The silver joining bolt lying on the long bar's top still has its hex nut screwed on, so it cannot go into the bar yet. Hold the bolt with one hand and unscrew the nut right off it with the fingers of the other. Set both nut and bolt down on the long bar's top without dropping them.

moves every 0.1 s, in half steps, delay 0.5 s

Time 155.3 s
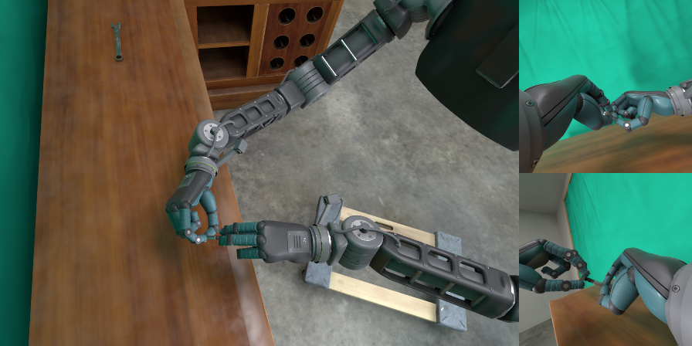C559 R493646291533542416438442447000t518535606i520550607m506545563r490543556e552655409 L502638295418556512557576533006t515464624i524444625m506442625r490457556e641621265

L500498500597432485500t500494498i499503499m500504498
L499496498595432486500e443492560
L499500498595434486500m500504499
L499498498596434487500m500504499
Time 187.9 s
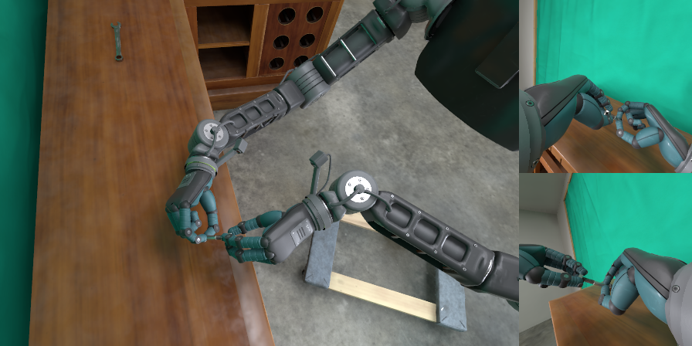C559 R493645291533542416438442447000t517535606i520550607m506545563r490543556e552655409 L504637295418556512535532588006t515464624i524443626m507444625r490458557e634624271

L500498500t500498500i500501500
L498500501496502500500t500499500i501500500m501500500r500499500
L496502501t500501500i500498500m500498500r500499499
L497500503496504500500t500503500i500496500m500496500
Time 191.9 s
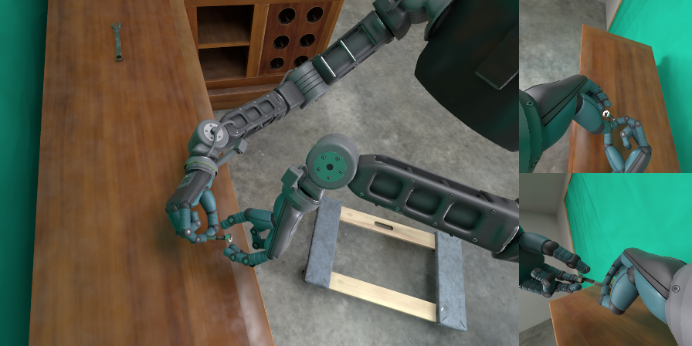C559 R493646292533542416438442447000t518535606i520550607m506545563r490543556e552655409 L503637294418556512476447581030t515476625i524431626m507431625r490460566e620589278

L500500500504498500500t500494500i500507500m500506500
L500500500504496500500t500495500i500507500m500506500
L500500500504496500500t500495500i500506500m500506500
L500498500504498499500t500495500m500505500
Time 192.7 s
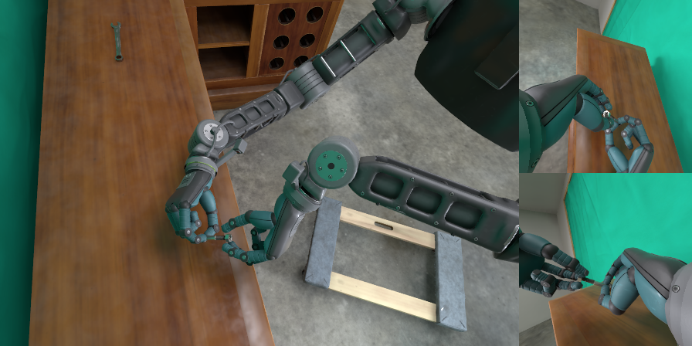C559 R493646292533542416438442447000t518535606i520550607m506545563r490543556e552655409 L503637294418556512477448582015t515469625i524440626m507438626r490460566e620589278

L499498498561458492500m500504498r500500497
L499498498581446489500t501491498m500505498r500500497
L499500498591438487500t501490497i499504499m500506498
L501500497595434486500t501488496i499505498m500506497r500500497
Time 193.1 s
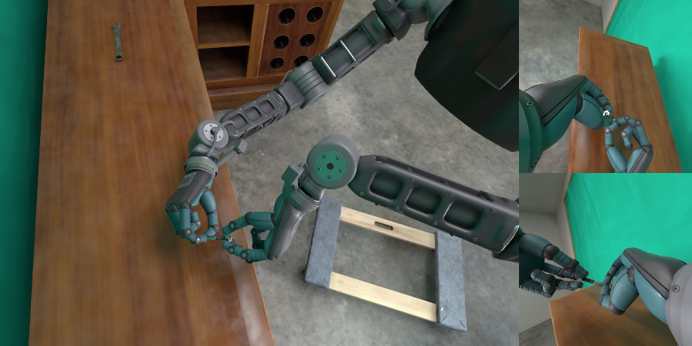C559 R493646292533542416438442447000t518535606i520550607m506545563r490543556e552655409 L503637294418557512474446580007t515465624i524444625m506442625r490460565e620590278

L502500499596434487500i498506498m500507497
L501500497596434487500t501490497m500506497r500499497
L502500499596436487500t501491497i499505498m500505498
L502500499596436487500i499505498r500499498
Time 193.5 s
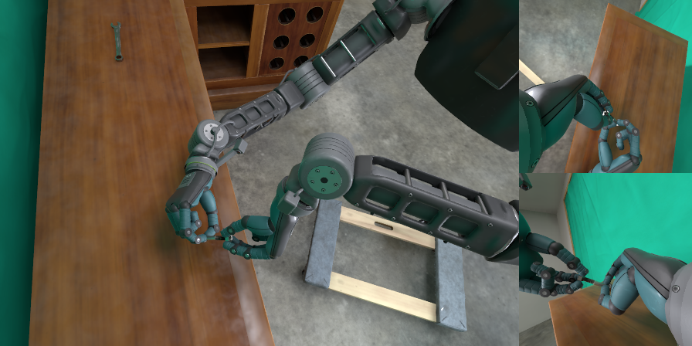C559 R493646291533542416438442447000t518535606i520550607m506545563r490543556e552655409 L503637294418556512454424545005t515464624i524445625m506442625r490459562e618593281

L502502499596434487500t501492497i499504498r500499498
L502502499596434487500m500504498
L503502501596434489500r500499499
L503500501595434490500t501490497i499505499m500505498
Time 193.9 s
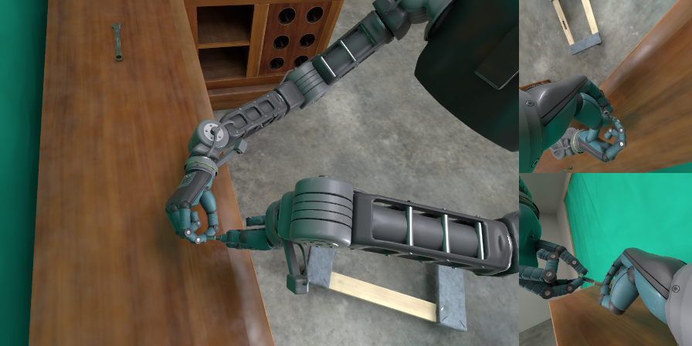C559 R493646291533542416438442447000t518535606i520550607m506545563r490543556e552655409 L503637294418557512444429457005t515463624i523445625m506443625r490459558e616601283

L504500500595434490500t501488496i499506498m500506497
L503500501596434489500t501487496
L503502503596434489500
L504500505596434489500m500506498e565574497
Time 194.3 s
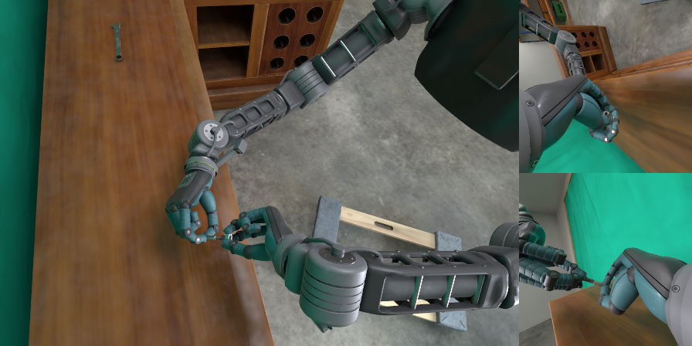C559 R493646291533542416438442447000t518535606i520550607m506545563r490543556e552655409 L503637294419557512474483405005t515464624i524445625m506443625r490458556e623614277

L504500505586440491500
L502498506570450493500
L500496506558460495500t501489496
L500492506558460495500t500491497i498504499m500505498e508422452
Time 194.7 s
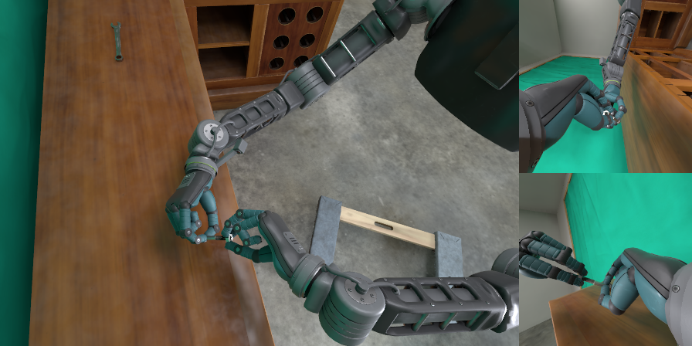C559 R493646291533542416438442447000t518535606i520550607m506545563r490543556e552655409 L503637294419557512515540410004t515464624i524446625m506443625r490457556e632628273

L501496504568454494500e494414462
L502502499577444490500i499504499
L503504501587440487500t501492497m500504498
L501504504592436484500t501493498e467502521
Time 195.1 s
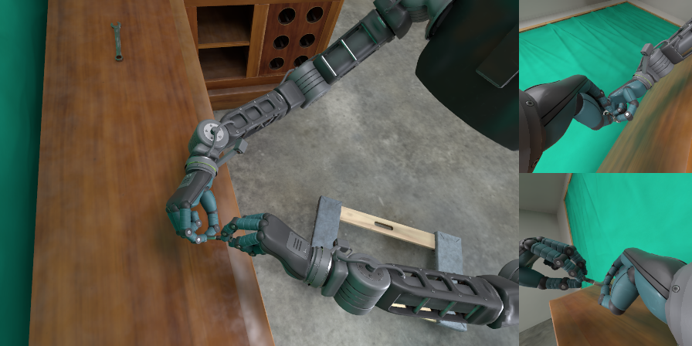C559 R493646292533542416438442447000t518535606i520550607m506545563r490543556e552655409 L504638295419557512551579467004t515463624i524446625m506443625r490457556e644634269

L501502504595434486500i499503498
L501500504593434486500m499505498
L501500502595434486500t501491498i499503499e446524555
L499500503594434484500t501489497i499505499m499506498e439504555
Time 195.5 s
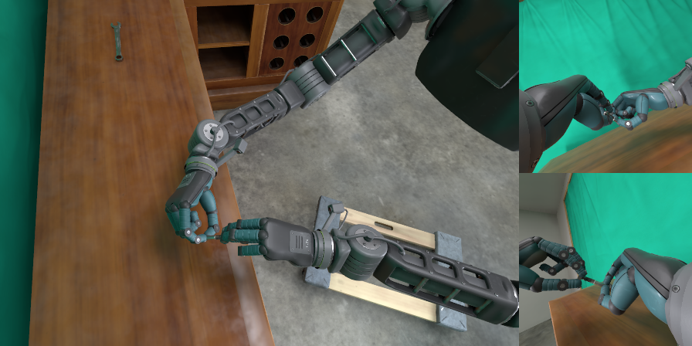C559 R493646291533542416438442447000t518535606i520550607m506545563r490543556e552655409 L503637295418555512557578527005t515464624i524446626m507442625r490457556e642623265

L499498503594434484500t501488496i498506498m500506497
L498498501595434486500t500490497
L500498500595434486500t500493497i499505498m500504498e443494564
L500500500595434486500t500493498i499504499
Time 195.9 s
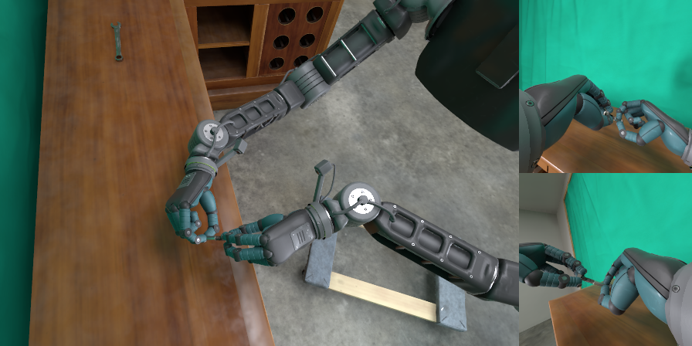C559 R493646292533542416438442447000t518535606i520550607m506545563r490543556e552655409 L503637295418555513535532588005t515464624i524445625m506443625r490457556e633627273

L499498498593434486500t500493498i499503499m500503499e456454536
L500500500593436486500t500492498i499504499m500504499e466436513
L500496496577446488500m500504498
L501496497560458490500t501493498i499504499e482490530
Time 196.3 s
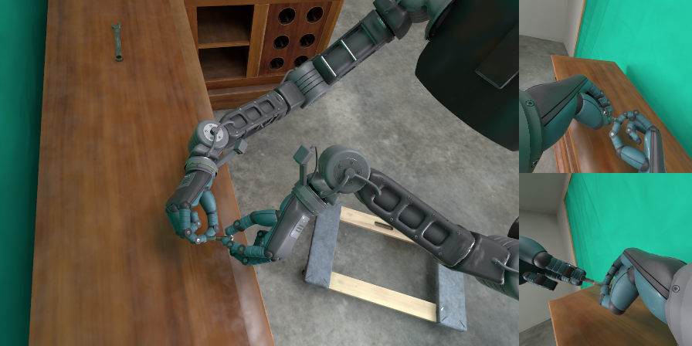C559 R493646292533542416438442447000t518535606i520550607m506545563r490543556e552655409 L503637295418556513491465593004t515464624i524446625m506443625r490457556e621627286

L500498500549466494500t501494498i499503498m500503498r500500501e474518557
L500500500545468494500t500495499i499502499m500502499e474522572
L504504499530478495500r500501502e481516556
L506500498t500493498i499503499m500504499
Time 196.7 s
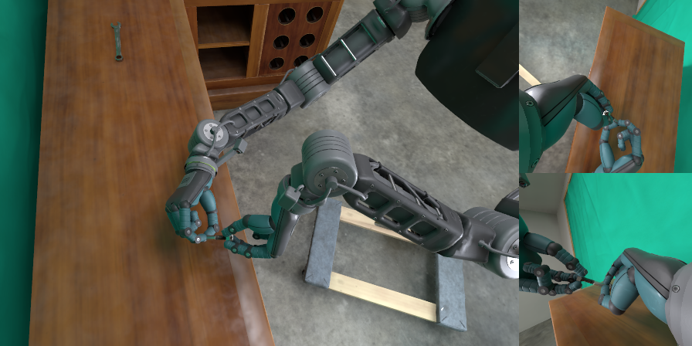C559 R493646292533542415438442447000t518535606i520550607m506545563r490543556e552655409 L503637295418556512452422540005t515464624i524446626m506443625r490457556e614618291

L505498496t501494498r500500501
Lt501496499i499503499m500503499
L500498500500500500500t500497499i499502499m500502499r500500501
Lr500501502
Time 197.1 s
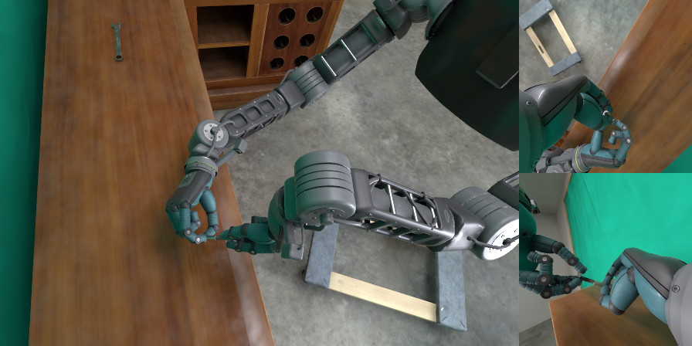C559 R493646292533542416438442447000t518535606i520550607m506545563r490543556e552655409 L503636295418556512444417503005t515464624i524446625m506443625r490457556e610621300

hold
Lt500495499m500503499
Lt501494498i500503499
L506496498m500504498
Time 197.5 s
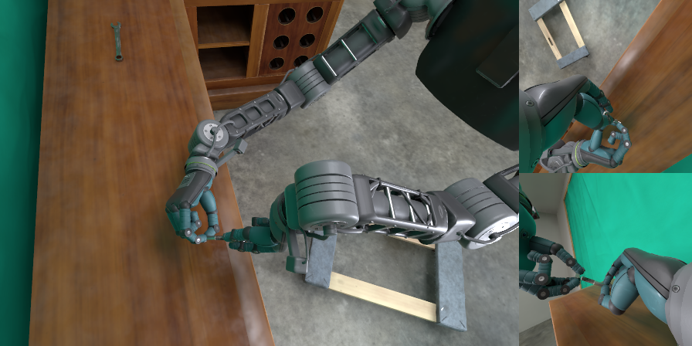C559 R493646292533542416438442447000t518535606i520550607m506545563r490543556e552655409 L504636294418556512443418496006t515464624i524445625m506443626r490458558e609622303

L514492497r500499499
R498500507503498501500 L524486495e505520502
R493500515503496503500 L526482496498502501500t500493498i499504499
R486498531507494506500 L519486499482512503500m500504498r500500498e512514481
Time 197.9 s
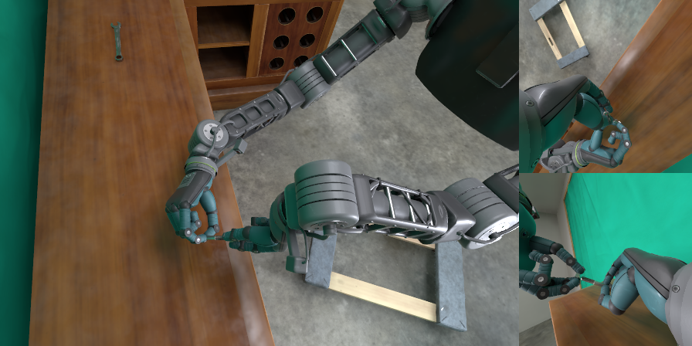C559 R493646292533542416438442447000t518535606i520550607m506545563r490543556e552655409 L504636294418556512443418496006t515465624i523445625m506442625r490459559e609622303

R481498541510492509500 L508492499461526504500t500492498e522504455
R479498551513490512500 L501496502439542508500r500499498e533492430
R475498559514488514500 L499500503423554510500t501491497i498504498e538490424
R473498564515486516500 L501502502414560511500i498505498m500505498
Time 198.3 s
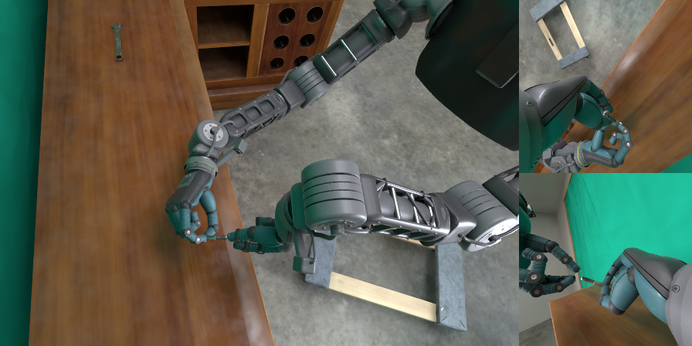C559 R493646292534543416439442446000t518535606i520550607m506545563r490543556e551655410 L507634294418556512443418496005t515464624i524445625m506443625r490458559e611625303

R472500566516486515500 L501504502414560511500
R472498566516486515500 L501500504414560511500t501491497e544504447
R473498564516486515500 L501500504414560511500t501490497i499506498m500506498
R474500561516486515500 L503500501414560511500t501489497
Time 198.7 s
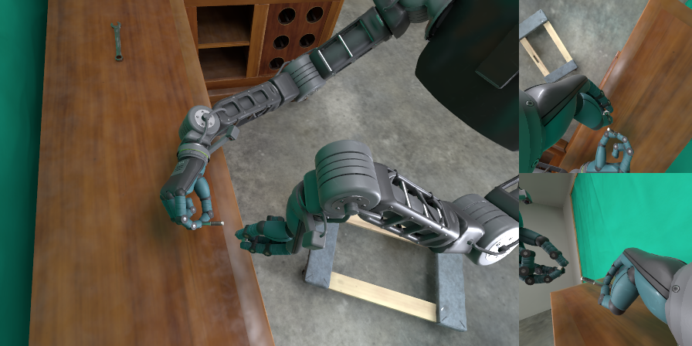C559 R489646301535551422446443438000t518535606i520550607m506545563r490543556e547652416 L509632294418556512450420533005t515464624i524446625m506443625r490457557e616624291

R473500564516486515500 L503502501414560511500
R473498566516486515500 L501500502413560513500t501490497
R473500564516488515500 L501500502413562513500t501492498i499505499m500505498
R473502564516488515500 L503500501412562512500t500494498i499504499m500504498
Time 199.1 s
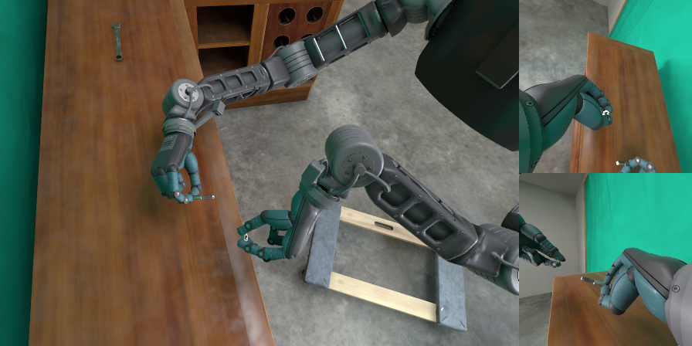C559 R483646315536563431459445428000t518535606i520550607m506545563r490543556e541646422 L509633294418557512482456588005t515464624i524446625m506443625r490457556e625625280

R473502564516486515500 L502500499418558509500t500495498m500503498
R473504564516486515500 L497502499444542504500t500496499i499502499m500503499r500501501
R473504564515486516500 L490504497474522495500t500496499m500502499r500501502
R473506566516486515500e486474509 L484508497491512482500t501495499m500503499r500501503e487458494
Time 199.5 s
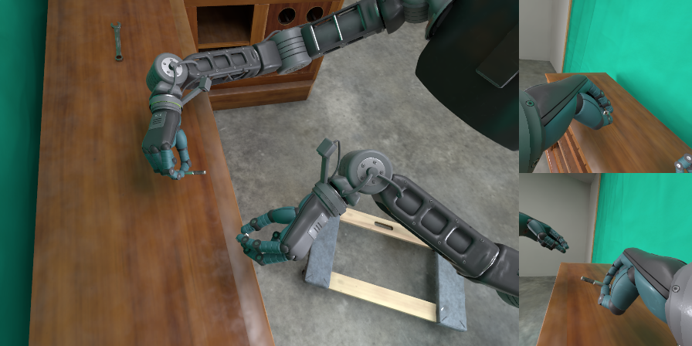C559 R478647327535573441470449419000t518535606i520550607m506545563r490543556e538641426 L509633294418557511520508598004t515463624i524446625m506443625r490457556e633625272

R473506564516486515500 L478514498491512471500t501496499m500502499
R474506561516488515500 L476516494490514467500r500501502
R473506564516488515500 L474516495489514466500
R475508565516486515500 L476518498487514466500t500495499
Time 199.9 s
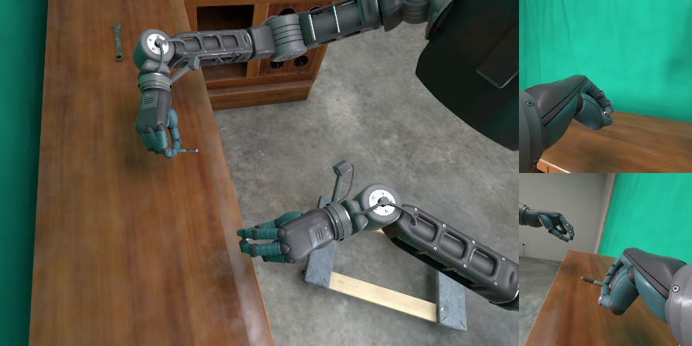C559 R472648342531583454485457411000t518535606i520550607m506545563r490543556e533633431 L509634294420559512552558563005t515465624i524446626m506443625r490457557e643620263

R473508566516486515500 L475518497487514466500
R475510563517486517500 L475520497487514466500e459434526
R475510563517486517500 L475522497489514466500
R475514563516488515500 L476524498489514466500t501497499i499502499
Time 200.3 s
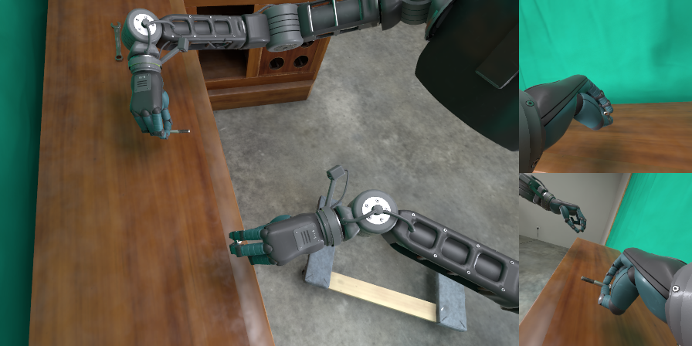C559 R467649354526590465496465407000t518535606i520550607m506545563r490543556e531629432 L506637294431571514565552555006t515465624i524446626m506443625r490458559e639612263

R475518563516488515500 L478528498487514466500i499501499r500500501
R476524562516488515500 L478528500487516466500t501498499m500502499
R478528560514488514500 L478532500487516464500t500496499m500503499r500500502
R478536555514488514500 L478542500487514464500t500493498i499504499m500504498r500500501
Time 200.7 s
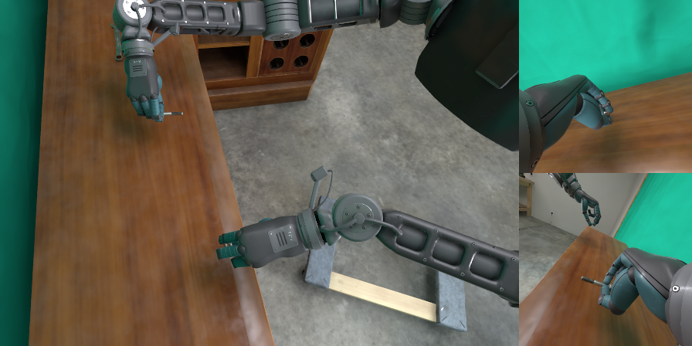C559 R461652368518596477508476403000t518535606i520550607m506545563r490543556e529623434 L502641293451586512581539544006t515464625i524446626m506442625r490459560e631600267

R477540552513488512500 L484550502487514466500t501489497i499505499m500505498r500499498
R484542538512492508500 L490556502491512476500
R491538522507496506500 L496554501494508483500i499505498
R497534510 L499548498496504491500t500494498i499504498m500504498r500499497e482538532
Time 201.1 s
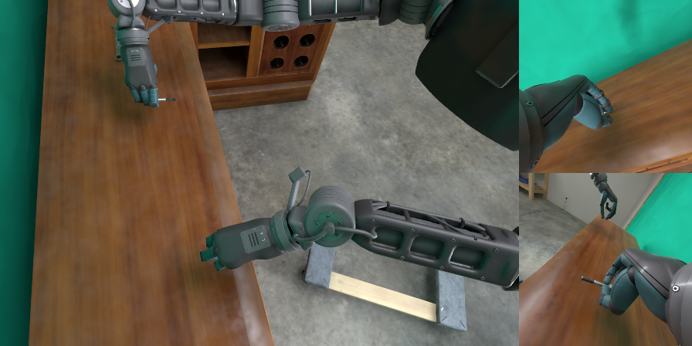C559 R456655381509599489519488403000t518535606i520550607m506545563r490543556e527618435 L498647292473596508592523533006t515465624i524445625m506443625r490459561e622593276

R500526504 L500534500t500496499i499503499m500503499e493530515
R500518500 L499524498t500497499m500502499r500500499e496522506
R499512498 L499514498498500501500r500501502e499514503
L500512500
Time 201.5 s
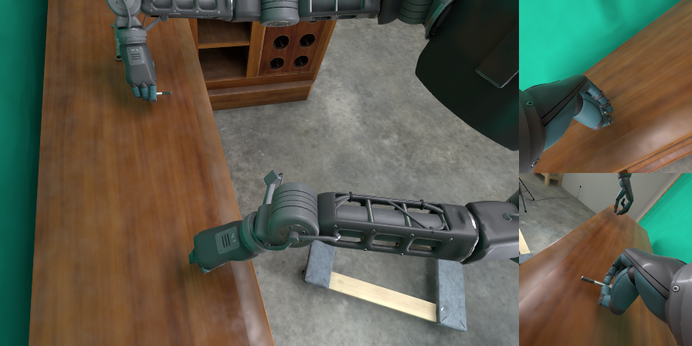C559 R451663392502600498527498404000t518535606i520550607m506545563r490543556e526615434 L495656292496600502597504522005t515463624i524445626m506443625r490458560e612599290

Lt501494498i500502499r500501502
Lt501493498m500503499
Lt501492498
Rt503515493i504483484 Lr500500499
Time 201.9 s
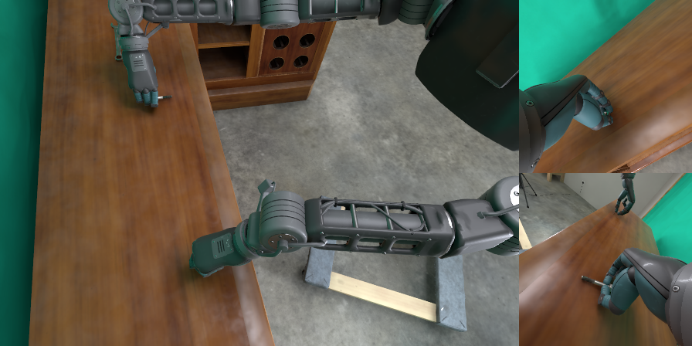C559 R451668393500600499528499404000t518535606i520550607m506545563r490543556e527616433 L495664292500600501598500520006t515465624i524446625m506443625r490457557e610604294

Rt501506498i501493495 Lt500497500i499501500m500501500
Rt500499500i500501500 Lt500501500i500499500m500499500r500499500
Rt500497501i499502500 Lt500504500i500497500m500496500r500500501
Rt500495501i498504500 Lt500506500i500495500m500495500
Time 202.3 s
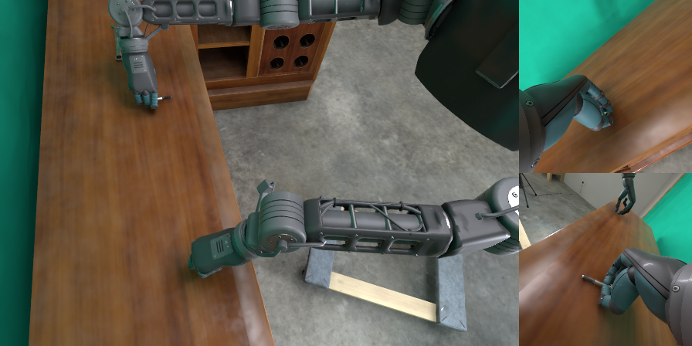C559 R451669393500600500528500404000t517535606i520550607m506545563r490543556e527616433 L495664292500600500598500520006t515465624i524446625m506443625r490459560e609605294

Rt499487500i498518500m500499505r500498504 Lt500512500i500485500m500489500r500501503
Rt499487500i497519499m500500505r500499505 Lt500513500i500484500m500489500r500501504
Rt500495500i499512500m500500506r500499505 Lt500514501i500484500m500489500r500501504
Rt500503500i499502501m500500506r500499505 Lt500511501i500489500r500501503
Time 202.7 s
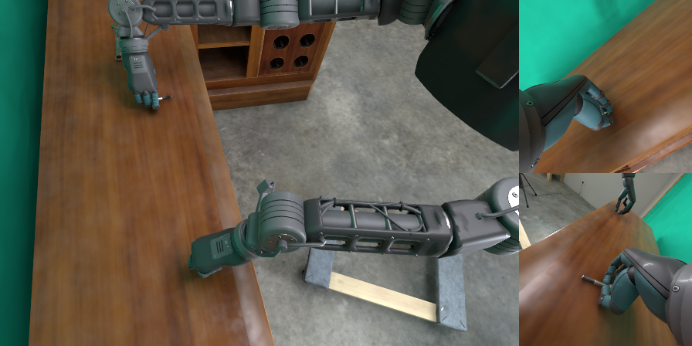C559 R451669393500600500528500404000t517534606i520552607m506545563r490543556e527616433 L495664292500600500598500520007t515466624i524445625m506442625r490458559e609605294

Ri500498501m500500505r500499505 Lt500505501i500496501m500498501r500500503
Rm500500504r500499504 Lt500496500i500501500m500502500r500500501
Lt500489499i500506500m500505499r500499498
Lt501484497i499508499m500507498r500500497
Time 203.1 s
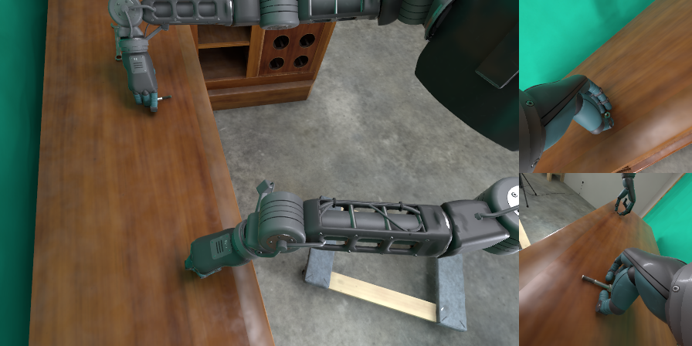C559 R450669393500600500528500404017t517522607i518566607m506544566r490542559e527616433 L495664292500600500598500520022t515471623i524435625m506434625r490459562e609605294

R501492502m500500501 L503500501r500500497
R501478502 L500484500t501489497i499504499m500504499r500500497
R501462502 L503462501t499511503i501500501m500497502r500500503
R501452502 L504442500
